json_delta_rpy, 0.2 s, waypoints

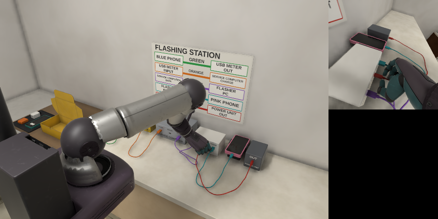R 656 -77 965, 39 5 -92, -4 -100 -7, 5, tips 18 32 106, 18 61 108, 7 43 74, -10 41 65, -22 39 58. Base. Camera -258 -480 1723, 73 50 -47, 56 -83 -2

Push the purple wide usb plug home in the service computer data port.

{"arm": {"position": {"x": -6.9, "y": 1.4, "z": 15.0}, "grip": 0.06, "thumb": {"thumb_x": -0.7, "thumb_y": -0.8, "thumb_z": 0.2}, "index": {"index_x": 0.0, "index_y": -0.2, "index_z": -0.1}, "middle": {"middle_x": 0.0, "middle_y": 0.0, "middle_z": 0.1}, "ring": {"ring_x": 0.0, "ring_y": 0.0, "ring_z": 1.1}, "little": {"little_x": 0.1, "little_y": 0.0, "little_z": 1.3}}, "base": {"forward": 0.0, "left": 0.4, "turn_left": 0.0}}
